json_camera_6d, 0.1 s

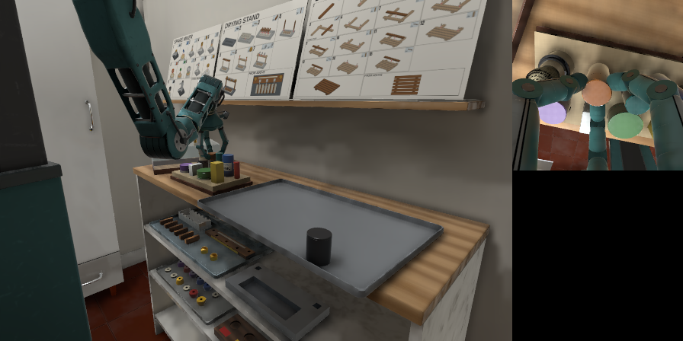R -154 -58 1010, 6 92 38, 42 33 -85, 25, tips 0 -21 150, 17 10 151, -18 11 150. Camera 287, -1 -97 -25
{"arm": {"position": [-0.154, -0.058, 1.010], "rotation": [0.906, -0.213, 0.367, 0.420, 0.326, -0.847], "gripper": 0.025, "thumb": [0.000, -0.021, 0.150], "index": [0.017, 0.010, 0.151], "middle": [-0.018, 0.011, 0.150]}}

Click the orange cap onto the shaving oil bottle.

{"arm": {"position": [-0.154, -0.059, 1.011], "rotation": [0.906, -0.206, 0.369, 0.419, 0.320, -0.850], "gripper": 0.010, "thumb": [0.000, 0.006, 0.134], "index": [-0.013, -0.009, 0.129], "middle": [0.013, -0.011, 0.127]}}
